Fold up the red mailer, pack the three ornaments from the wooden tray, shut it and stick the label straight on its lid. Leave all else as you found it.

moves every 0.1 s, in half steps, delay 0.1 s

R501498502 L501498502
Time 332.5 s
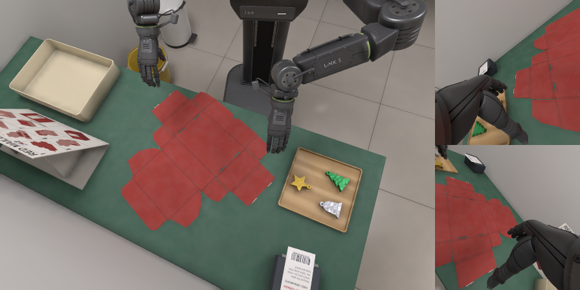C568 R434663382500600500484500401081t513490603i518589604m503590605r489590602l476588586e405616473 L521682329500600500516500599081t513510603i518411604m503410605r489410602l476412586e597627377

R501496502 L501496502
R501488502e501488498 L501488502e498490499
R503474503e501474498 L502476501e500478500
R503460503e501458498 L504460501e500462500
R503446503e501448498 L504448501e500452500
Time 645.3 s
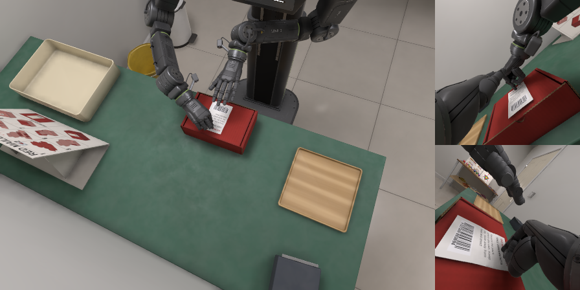C568 R472695346528591469561458433000t517537568i514543605m505537562r491534556l481533550e428665445 L485688372485590460533543584025t547413563i522380582m503371586r485378582l466397572e572675428

L490548491544504485500e468514450
L491544493535504487500e478512452
L495540495e491508466
L499538496
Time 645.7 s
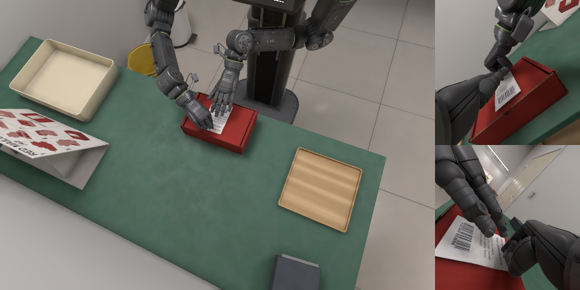C568 R472695346528591469561458433000t517537568i514543605m505537562r491534556l481533550e428665445 L483696372492598481538521590025t547413563i522380582m503371586r485378582l466397572e567677422

L501538496
L501538496
L503538497e504498507
Ri500503500 L504534501e505498512
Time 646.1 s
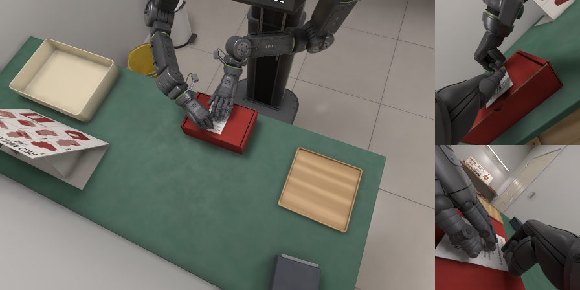C568 R472695346528591469561458433000t517537568i514543605m505537562r491534556l481533550e428665445 L483702371493598484538518591025t547413563i522380582m503371586r485378582l466397572e567677419

L505530505e506498514
L510526517
Ri500502500 L515522529r500501502
L519516543i500503504m500504505r501504505
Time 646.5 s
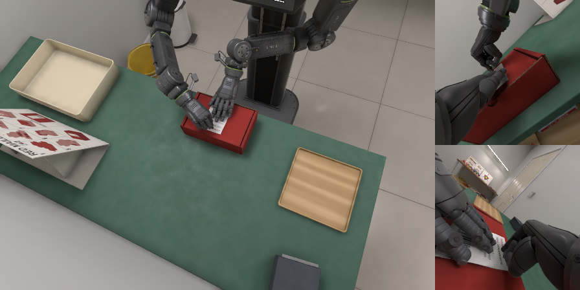C568 R472695346528591469561458433000t517537568i514543605m505537562r491534556l481533550e428665445 L484705372492598481538520590029t547413563i522376577m503366579r485375577l466397572e568677421

Ri499503500 L523512550i500505507m500506508l500500499
Ri499503500 L524512555i500506508m501508510r501506508l500500499
Ri499503500 L524510555i500508509m501509512r500507509l500500499
L521508545i500507509m501510512r500506507
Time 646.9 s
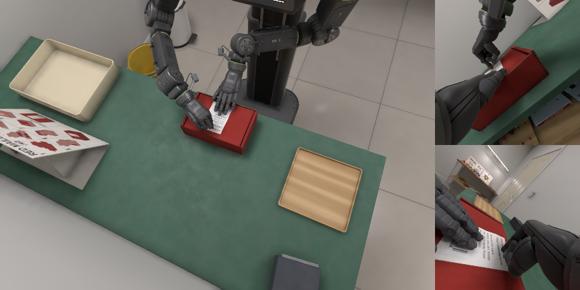C568 R472695346528591469561458433000t517537568i514543605m505537562r491534556l481533550e428665445 L487706379492598481538520590029t547413563i523376577m504366579r485374577l466397571e572676425

L514510531i500507508m500510512r500506507l500500501
L510510517i500507508m500511512r500507508
Li500506507m500511512r500507508
Li499507508r500508509
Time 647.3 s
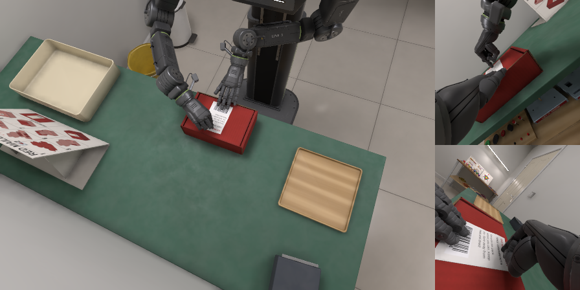C568 R472695346528591469561458433000t517537568i514543605m505537562r491534556l481533550e428665445 L488706384492598481538521590028t547413563i523377579m504367581r485376579l466397572e575675429

Li499508508r500508509
Li499508509m500511512r500509509
R492510498 Lm500512512r500509509
R479508500i499503500 Li499509509m500512513r500509509
R467508499 Li499508508r500509509
R465506500 Lm499512513r500509509
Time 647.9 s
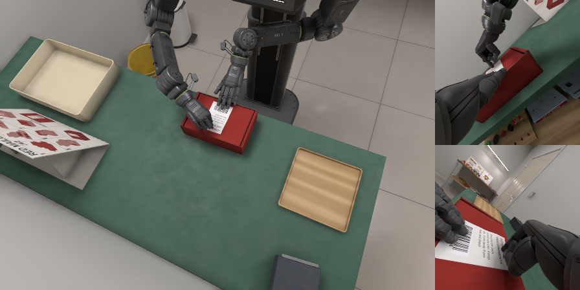C568 R471695346528591469561459433000t517537568i514544606m505537562r491534556l481533550e428665445 L489705384492598480538521590027t547413563i523378580m504369582r485377581l466397572e575674429

R471506500i500500499 Li499509508m499514514r500509509
Lm499515514
R499506496i500499499 Li499509508m499515515r500509509
R520506489i500499499 Li499507508m499515515
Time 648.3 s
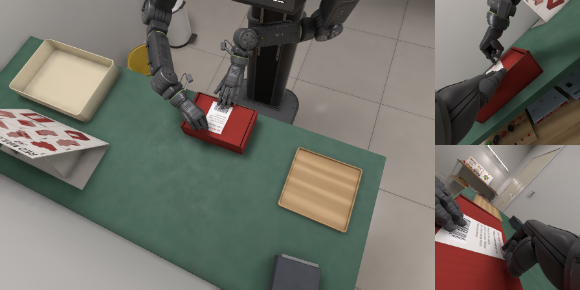C568 R467695346528591470561459433000t517537568i513546606m505537562r491534556l481533550e426664446 L489705384492598480538522590026t547413563i523380581m504369583r485378581l466397572e576674429

R536506483i500498499 Lm499516515
R547506480i500499499e531520478
R554508478 Li500508508m500515514
R556508476 Lm500516514
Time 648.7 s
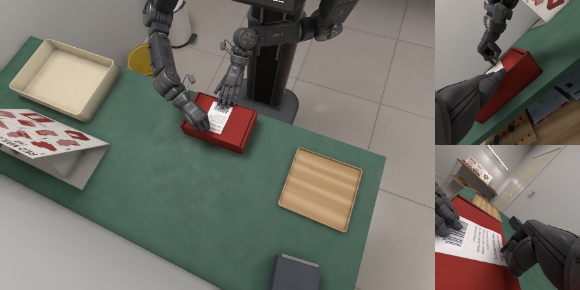C568 R470694344528591469561459433000t517537567i515540604m505537562r491534556l481533550e428665443 L488705384492598479538522590026t547413563i522380582m503370584r484379582l466397572e576674429

R552508479 L505516504m500516515r501508508
R537508485i499504501 Lm500517515
R525508491i499505501 Li500507507
R516504496 Lr501507508
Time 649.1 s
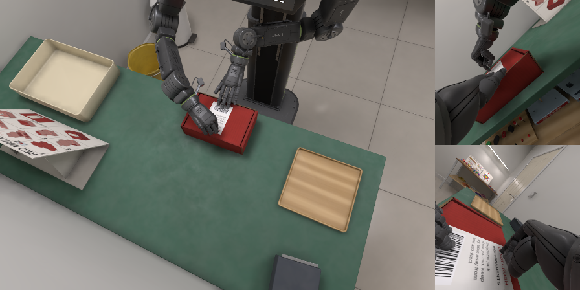C568 R477694341528591470561459432000t517537567i515538604m505537562r491534556l481533550e432668439 L488705384492597479538522590025t547413563i522380582m503370584r485379582l466397572e576674429

R509494496i499508502 Lm500517515
R507480498i499507501 Lr501507507
R505466497i499507501 Li500507506m500518515r501507507
R502456501i499503501 Li500506506
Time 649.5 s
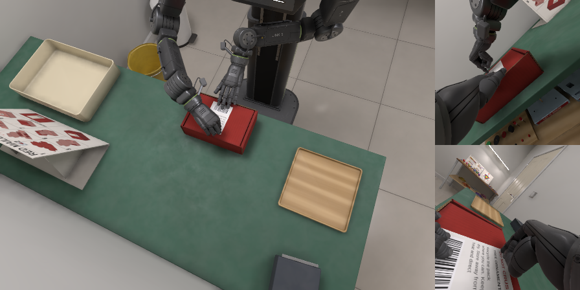C568 R479694340528591470561459432000t517537568i514541605m505537562r491534556l481533550e433668439 L488705384492597479538523590025t547413563i523380582m504370585r485379583l466397572e576674429

R500462500i499500500 Lm499518515r501507506
Ri500499500 Lm499518516r501508507
R502488501i500498499 Lr501507507
Li499506505r500506506
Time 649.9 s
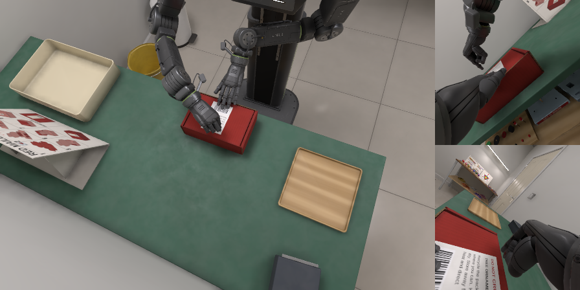C568 R479688340527591470561459432000t517537568i514542605m505537562r491534556l481533550e432667438 L488705383492597479538523590025t547413563i523380582m504371585r486379583l466397572e576674429

Li499505505
Ri500499500 Lm499519516
Ri500498500 Li499506506
R490486506i500499500 L505506505i500505506r500506506
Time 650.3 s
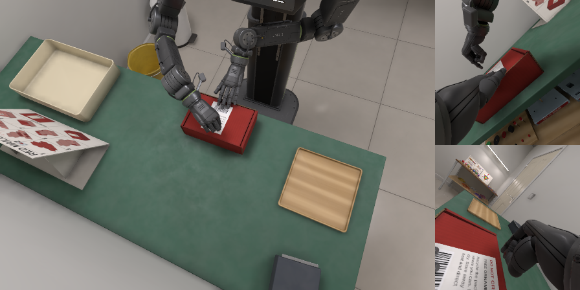C568 R479687340527591470561459432000t517537568i514540604m505537562r491534556l481533550e432667438 L488705384492597479538523590025t547413563i522380582m504370585r485379583l466397572e576674429

R472466517i500501500 L505488505i500505505m499519517
R448448531i500501500 L505470505m499519516r500505505e486494521
R425444545 L503454505i499504504
R407448557 L514448487i500498499m500517513r500499499e486490529
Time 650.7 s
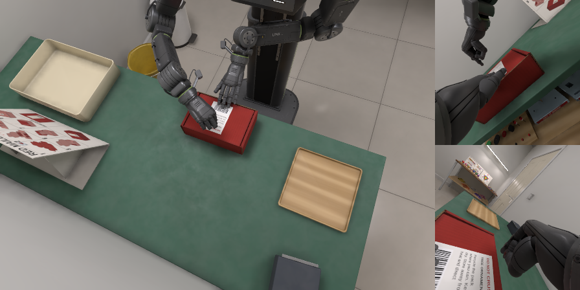C568 R476683342527591470561459432000t517537567i515539604m505537562r491534556l481533550e429665440 L489703384492598481539521590021t547413563i522384586m503375590r485383587l466397572e575674430

R395454564 L535448456i500495495r500495495e497488526
R388458566 L558452425m500497498r500495495e509492513
R386460568 L577456401i500497496m500486490e520502487
R386460568 L585460391i500498497m500485488e529512462
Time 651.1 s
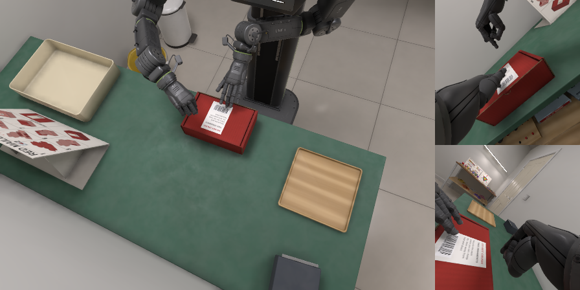C568 R460676351527591470561459432000t517537567i515538604m505537562r491534556l481533550e418657450 L492695379493598484539518591014t547413563i522382584m503390602r485380584l466397572e574673433

R385462570 L588460387m500489490r500499499e533518443
R403468558 L588458387e534518431
R437478539 L586458387m500495495e534518422
Ri500501501 L573464404
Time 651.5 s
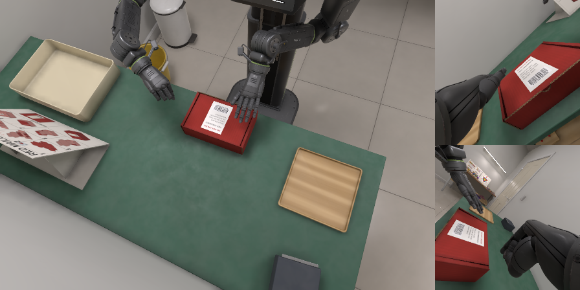C568 R442670362527591470561459432000t517537568i515538604m505537562r491534556l481533550e411646462 L505689361493599484539517591022t547413563i522382585m503374589r485378582l466397572e579675426

L549476437
Lm500500499
Ri499501501 Lm500499499
Lm501500500
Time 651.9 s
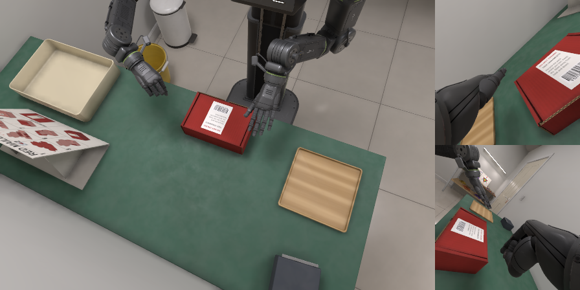C568 R438668364528591470561459432000t517537568i515539604m505537562r491534556l481533550e410644465 L514685349493598484539517591024t547413563i522382585m503371586r485378582l466397572e583677417

hold
Lm500501500
hold
Lm500500499
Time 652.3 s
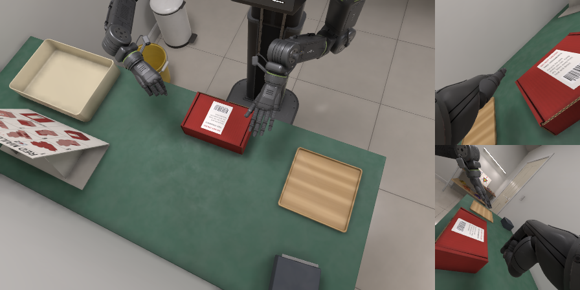C568 R438669364528591470561459432000t517537567i515539604m505537562r491534556l481533550e410644465 L514685349493598484538518591024t547413563i522382585m504371586r485378582l466397572e583677417

L503500503
hold
Lm500500501
hold
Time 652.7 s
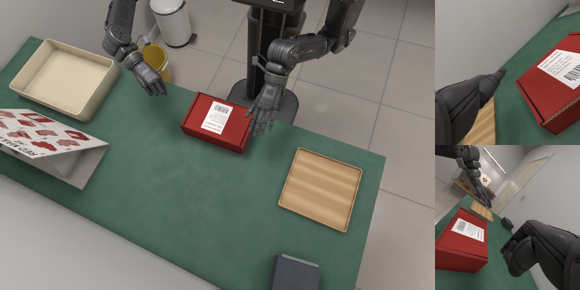C568 R438669364528591470561459432000t517537567i515539604m505537562r491534556l481533550e410644465 L515685349493598484538518591024t547413563i522382585m504371585r485378582l466397572e583676417

L504500501
hold
hold
Rt500500502i499504501m500500501
Rt500499514i499516504m500500510r500499504l500500501
